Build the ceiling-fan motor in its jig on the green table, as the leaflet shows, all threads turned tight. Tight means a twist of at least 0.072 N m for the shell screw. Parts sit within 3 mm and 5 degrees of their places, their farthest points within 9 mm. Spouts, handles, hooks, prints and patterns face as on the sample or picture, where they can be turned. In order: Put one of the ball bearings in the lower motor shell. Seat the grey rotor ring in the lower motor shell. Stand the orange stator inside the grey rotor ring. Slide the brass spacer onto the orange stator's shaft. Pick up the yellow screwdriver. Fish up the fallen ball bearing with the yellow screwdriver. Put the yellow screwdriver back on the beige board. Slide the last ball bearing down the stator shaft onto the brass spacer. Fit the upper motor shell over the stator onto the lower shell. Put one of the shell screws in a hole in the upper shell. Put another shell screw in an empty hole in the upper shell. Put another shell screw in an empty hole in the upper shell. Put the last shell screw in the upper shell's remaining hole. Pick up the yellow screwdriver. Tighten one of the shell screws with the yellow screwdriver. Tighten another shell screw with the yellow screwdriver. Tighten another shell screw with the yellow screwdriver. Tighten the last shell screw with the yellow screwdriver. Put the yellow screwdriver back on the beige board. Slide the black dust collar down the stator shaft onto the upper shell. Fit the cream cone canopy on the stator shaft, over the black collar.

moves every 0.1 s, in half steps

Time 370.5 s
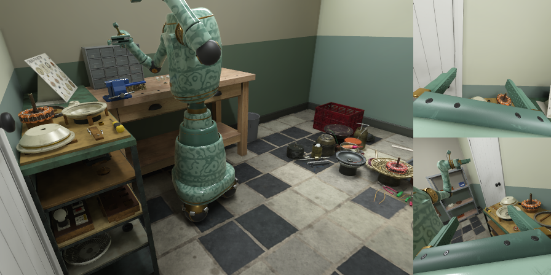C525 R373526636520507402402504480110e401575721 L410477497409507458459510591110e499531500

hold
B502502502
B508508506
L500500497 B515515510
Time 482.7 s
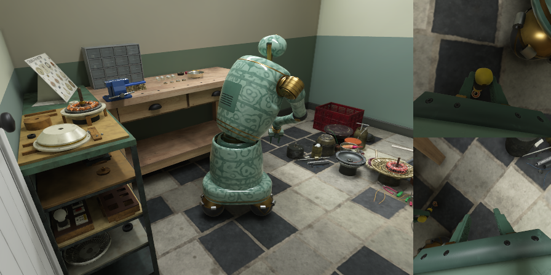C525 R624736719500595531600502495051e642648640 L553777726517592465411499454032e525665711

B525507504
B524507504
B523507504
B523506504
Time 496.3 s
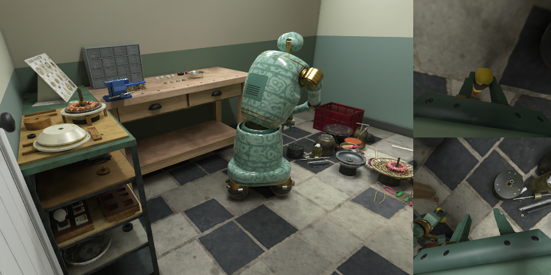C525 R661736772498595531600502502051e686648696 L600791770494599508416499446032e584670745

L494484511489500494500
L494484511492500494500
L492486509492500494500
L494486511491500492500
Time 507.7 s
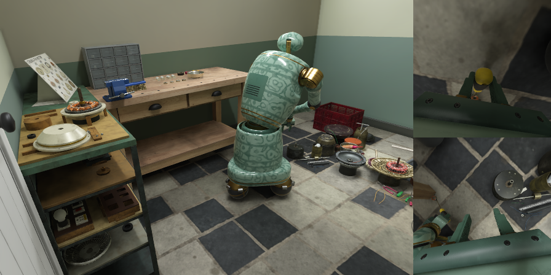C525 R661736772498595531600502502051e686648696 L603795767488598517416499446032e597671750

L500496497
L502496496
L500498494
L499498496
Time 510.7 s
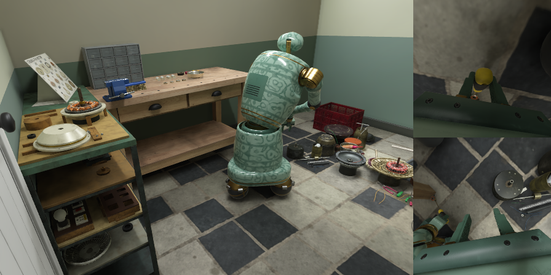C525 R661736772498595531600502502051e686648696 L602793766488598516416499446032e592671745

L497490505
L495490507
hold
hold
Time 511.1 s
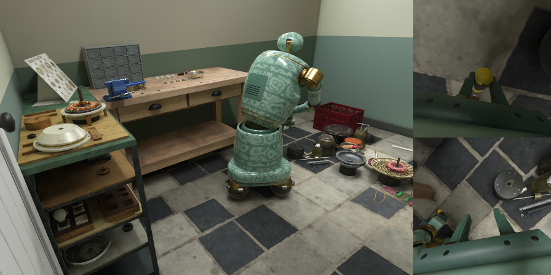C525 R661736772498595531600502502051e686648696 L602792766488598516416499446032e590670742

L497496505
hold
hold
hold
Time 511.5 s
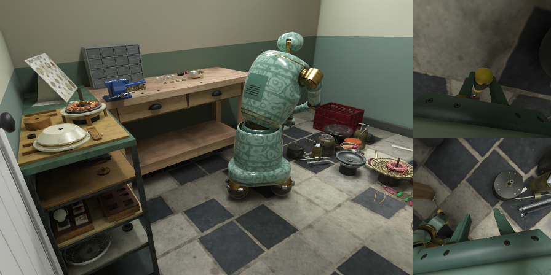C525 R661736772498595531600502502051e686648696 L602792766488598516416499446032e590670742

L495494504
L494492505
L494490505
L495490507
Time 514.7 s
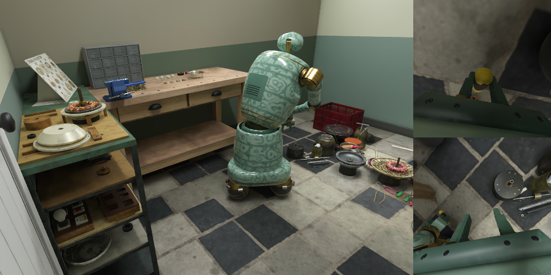C525 R661736773498595531600502502051e686648696 L602795765488598517416499446032e595671746

L497498503
L495498504
L494498505
L495498504
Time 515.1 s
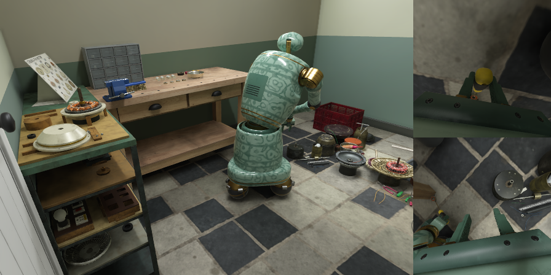C525 R661736773498595531600502502051e686648696 L601795766488598517416499446032e594671746

L495496504
L497494505
L497492505
L495490507
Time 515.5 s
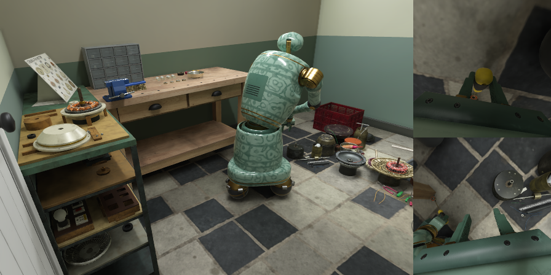C525 R662736772498595531600502502051e686648696 L601794766488598515416499446032e592671745

L495490507
L495488507
L495488507
L495488507
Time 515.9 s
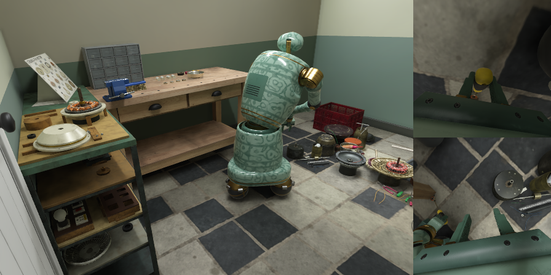C525 R662736772498595531600502502051e686648696 L601792766489598515416499446032e589670742

L494490508
L494490508
hold
hold
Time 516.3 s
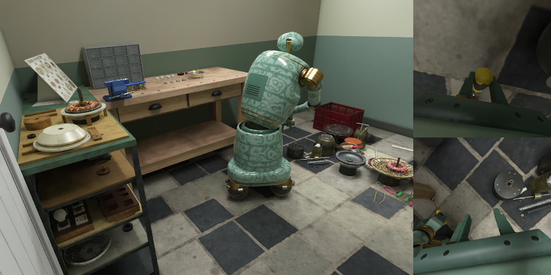C525 R662736772498595531600502502051e686648696 L600791766488598516416499446032e587670740

hold
hold
L495498507
L495496507
L497494508
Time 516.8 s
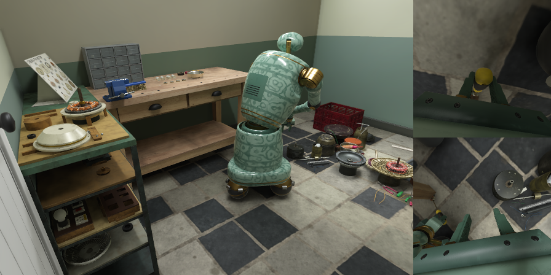C525 R661736772498595531600502502051e686648696 L600791766488598516416499446032e587670739

L497496508
L495498507
hold
hold
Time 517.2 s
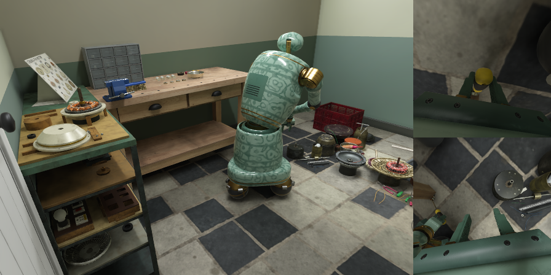C525 R661736772498595531600502502051e686648696 L600790767487598517416499446032e587670739

hold
hold
hold
hold
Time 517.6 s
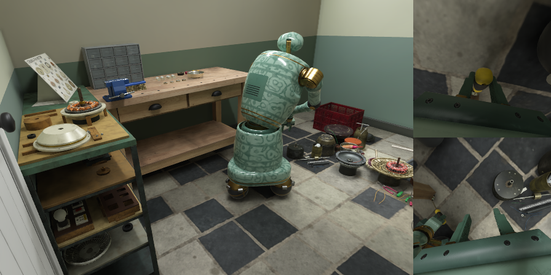C525 R661736772498595531600502502051e686648696 L600790767487598517416499446032e587670739

hold
L497500503
L498498504
hold
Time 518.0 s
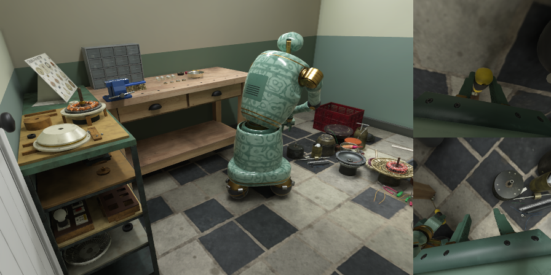C525 R661736773498595531600502502051e686648696 L600790767487598517416499446032e586670738

L497500503
hold
hold
hold
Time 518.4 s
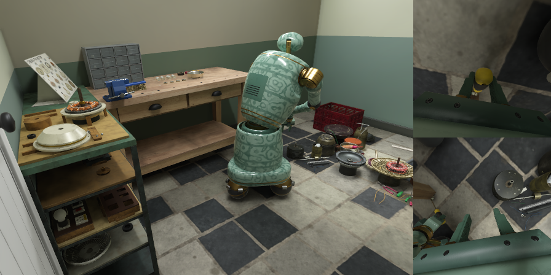C525 R661736772498595531600502502051e686648696 L600789768487598517416499446032e586670738

hold
hold
L498500504
hold
hold
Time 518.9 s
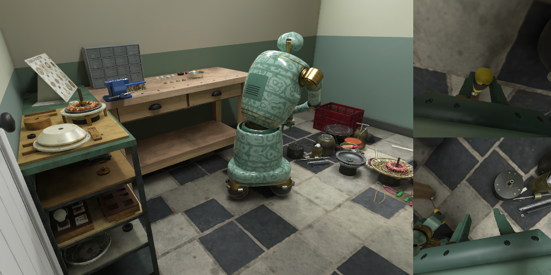C525 R661736772498595531600502502051e686648696 L600789768487598518416499446032e586670738

hold
hold
L497500503
L495500504
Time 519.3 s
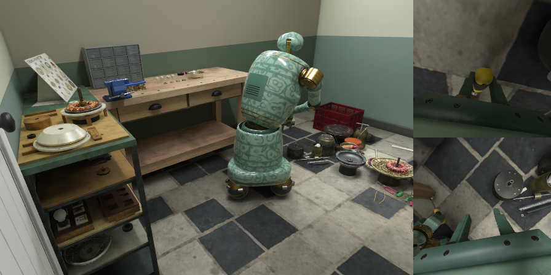C525 R661736772498595531600502502051e686648696 L599789768487598518416499446032e585670738

L495500507
L495500507
L495498507
L497498505
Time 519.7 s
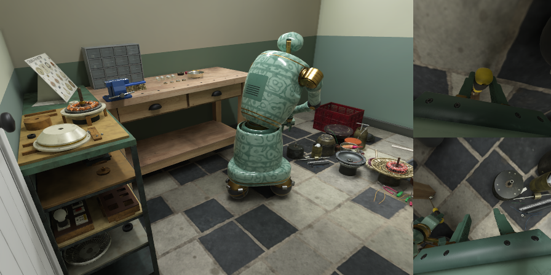C525 R661736773498595531600502502051e686648696 L598789770487598518416499446032e584669739

L497500503
hold
hold
L502500499
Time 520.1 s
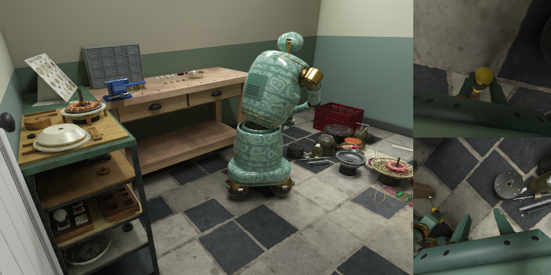C525 R661736773498595531600502502051e686648696 L598789770487598518416499446032e584669739

hold
L498500501
L497500503
L497500505
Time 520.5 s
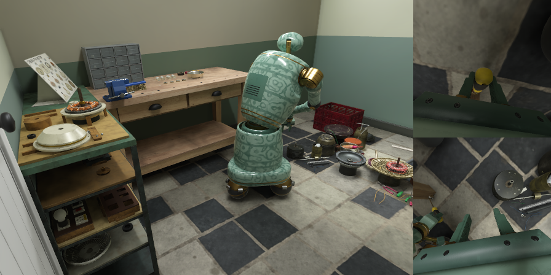C525 R661736772498595531600502502051e686648696 L597789771487598518416499446032e584669739

L497498505
hold
L498496501
L500494500
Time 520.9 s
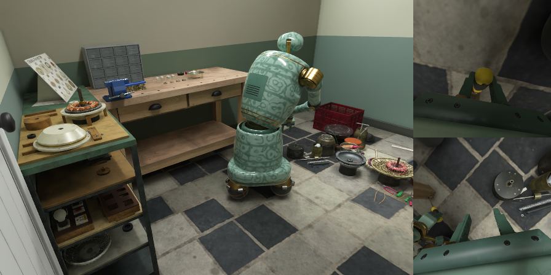C525 R661736773498595531600502502051e686648696 L597788772488598517416499446032e583669739

L499494498
L505494493
L508494488
L510500484
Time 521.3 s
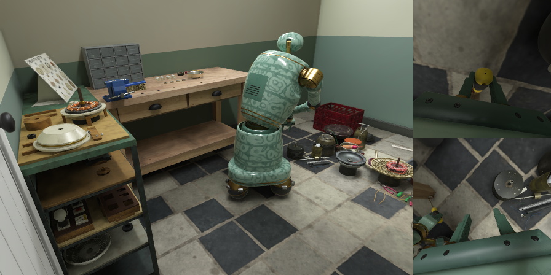C525 R661736773498595531600502502051e686648696 L598787770488598517416498446032e582669737

L511506485
L509510489
L503512495
L500512497
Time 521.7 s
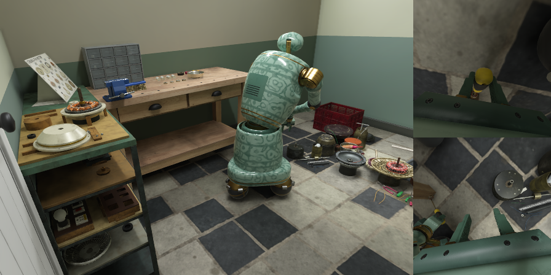C525 R661736773498595531600502502051e686648696 L599790768488598517416499446032e586670738

L500508500
L500504500
hold
hold
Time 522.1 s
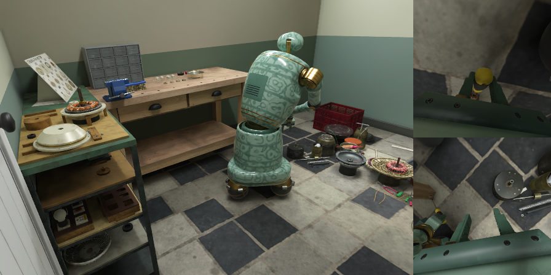C525 R661736773498595531600502502051e686648696 L600791768488598517416499446032e587670740

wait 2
L498500501
L498502501
L497502503503500500500
L497502503
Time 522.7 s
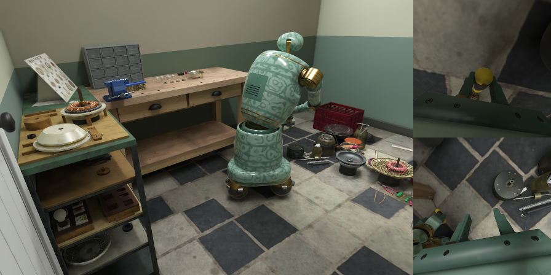C525 R661736773498595531600502502051e686648696 L599792768488598517416499446032e588670741

L497504505501500502500
L497504505501500502500
L497502505
L497502505501500502500
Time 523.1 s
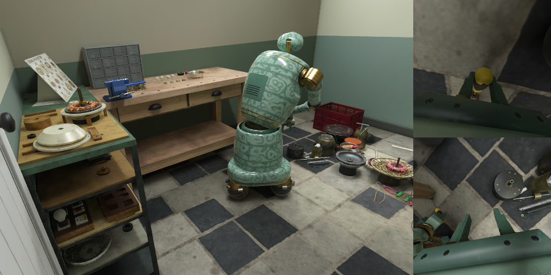C525 R661736773498595531600502502051e686648696 L599793769487598518416499446032e589670743

L495502507
L497500505
L497500505
L497500505
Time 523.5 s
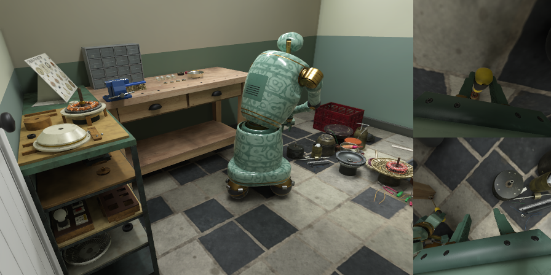C525 R661736773498595531600502502051e686648696 L598793770487597518416499446032e590671745

L497500505
L497500505
L497502505
hold
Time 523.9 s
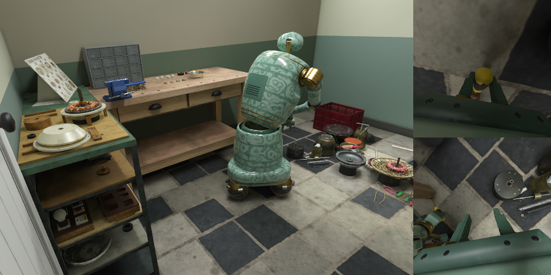C525 R661736773498595531600502502051e686648696 L597794771487597518416499446032e591671747

hold
L498498501
hold
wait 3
Le494500508
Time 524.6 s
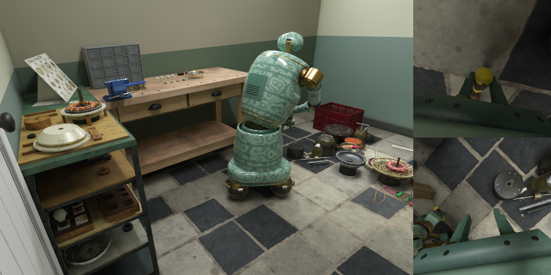C525 R661736773498595531600502502051e686648696 L597794772487597518416499446032e591671747

hold
Le491500511
hold
hold
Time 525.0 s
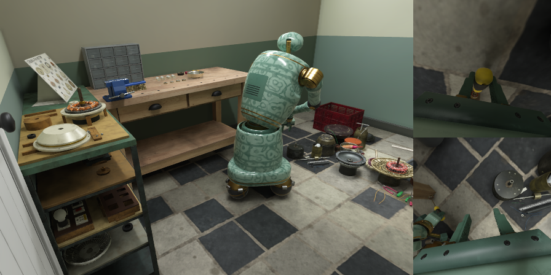C525 R661736773498595531600502502051e686648696 L597794772486597518416499446032e589671750

L500496500
Le489500499
L500494500503500500500
L498492501
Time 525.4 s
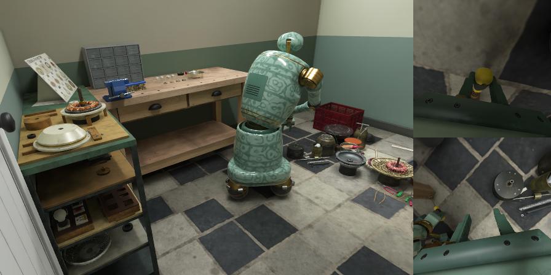C525 R661736773498595531600502502051e686648696 L597793772487597519416499446032e587671749

L500490500501500502500
L500490500503500503500
L500488500505500503500
L500484500505500503500
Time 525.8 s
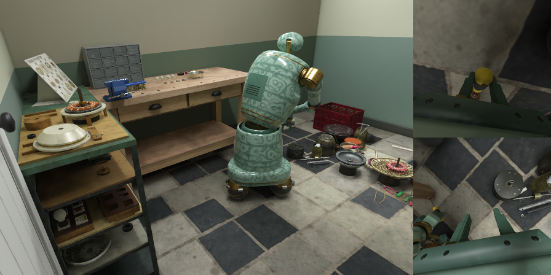C525 R661736773498595531600502502051e686648696 L597791772485597521416499446032e585670746

L500484497507500505500
L502482496507500508500
L505478496507502508500
L502478496507502508500
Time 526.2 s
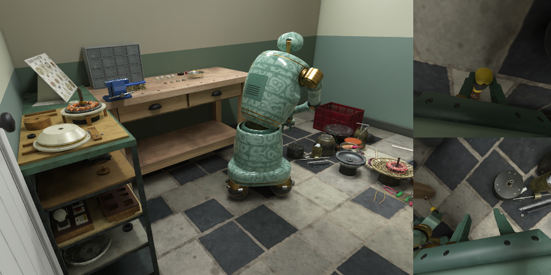C525 R662736772498595531600502502051e686648696 L597788771481595524416497446032e583670741

L502478496509500508500
L500478497509500508500
L503476497507502508500
L503476497507502508500e491496487
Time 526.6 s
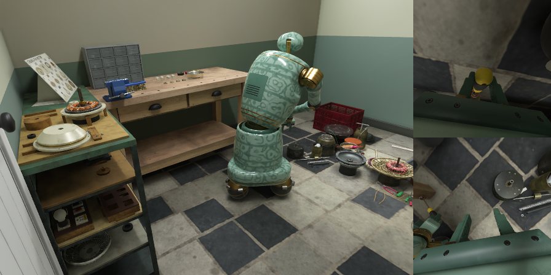C525 R661736772498595531600502502051e686648696 L598784771477593529416496446032e582669736

L502478499508500506500e489496491
L500480500507500505500
L500480497505500506500
L502484499504500505500
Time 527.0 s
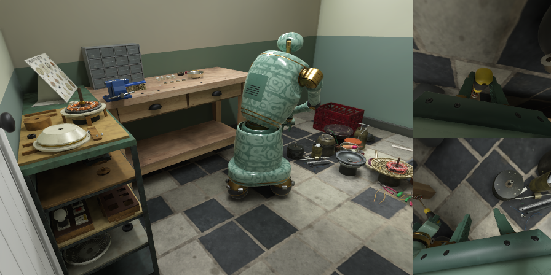C525 R661736773498595531600502502051e686648696 L598779770473590534416495447032e580668733

L503490500503500503500
hold
L500498500503500500500
hold
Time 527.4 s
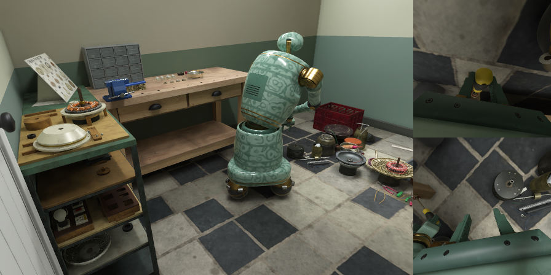C525 R661736773498595531600502502051e686648696 L599777770471589535416494446032e580668733

hold
hold
hold
Le491502514
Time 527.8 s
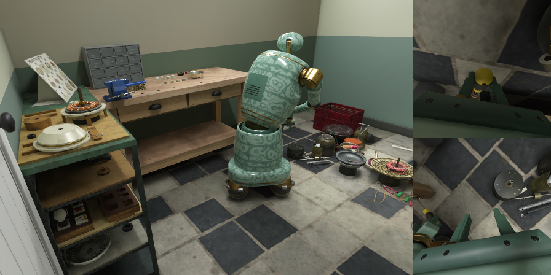C525 R661736773498595531600502502051e686648696 L599777770472589535416494446032e580668733

Le482504531
Le479504540
L501498502e482504543
Le486502542
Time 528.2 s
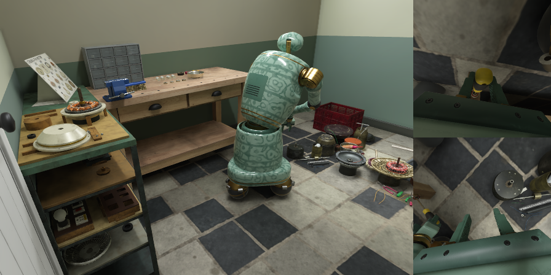C525 R661736772498595531600502502051e686648696 L599777770472589535416494446032e576668740

Le490502543
L497496500501500502500e492500533
L498492501503500503500
L500488500505500506500
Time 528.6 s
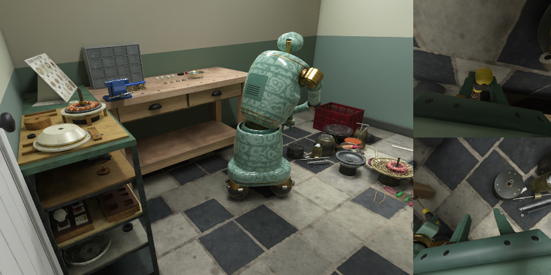C525 R662736773498595531600502502051e686648696 L598777770471589536416494446032e574668747

L499482498507500508500
L499476498508502509500
L500474500511502512500
L500472500512500514500
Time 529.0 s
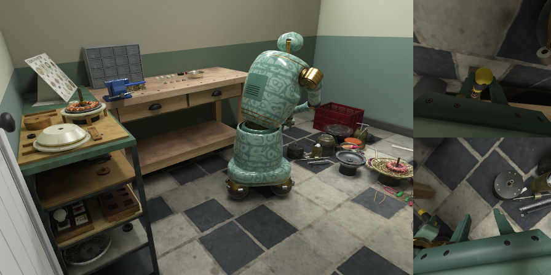C525 R661736773498595531600502502051e686648696 L598772770465584541416491447032e575668744

L498470501513500512500
L498468501513500512500
L498466501515500514500
L497466503513500515500
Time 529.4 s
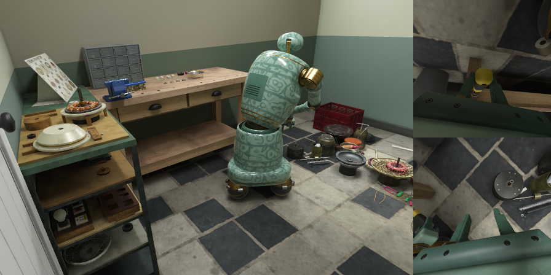C525 R661736772498595531600502502051e686648696 L599767770459578548417489446032e576668739

L497466505514500517500
L495466507516500515500
L495466507519500515500
L494466508517500517500e513502497
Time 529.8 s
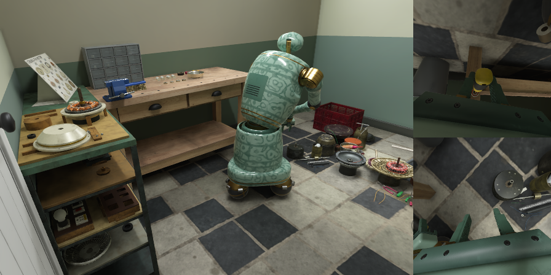C525 R662736772498595531600502502051e686648696 L598760771451567555418486444032e579668735

L494468511516500515500e513502502
L494468511516498515500
L492468512515498514500
L494476511512500511500
